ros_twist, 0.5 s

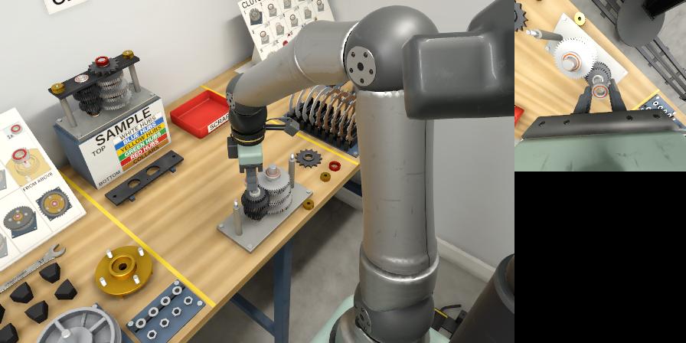R 432 -106 153, 0 1 -100, -71 70 0, 31. Base. Camera -32 361 816, 49 -52 -70, -75 -66 -3

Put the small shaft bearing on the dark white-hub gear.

twist: {linear: {x: -0.003, y: -0.014, z: -0.018}, angular: {x: 0.00, y: 0.00, z: 0.00}}
gripper: {position: 0.021}
cmd_vel: {linear: {x: 0.000, y: 0.000}, angular: {z: 0.000}}
